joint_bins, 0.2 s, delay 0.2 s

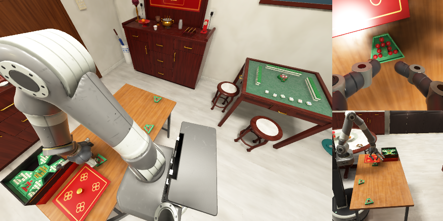R joints 26 16 34 138 -36 31 55, 435 26 102, 8 -5 -100, 86 -51 10, 20, tips 0 -23 176, 30 125 157, 0 21 178, -30 121 160. Torso joints 752. Base. Head -76 53. Camera -42 85 812, 15 -58 -80, -97 -25 0

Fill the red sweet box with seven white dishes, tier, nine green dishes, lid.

115 138 115 129 114 117 147 34 128 128 128 128 128 128 128 128 128 128 128 128 128 128 128 128 128 128
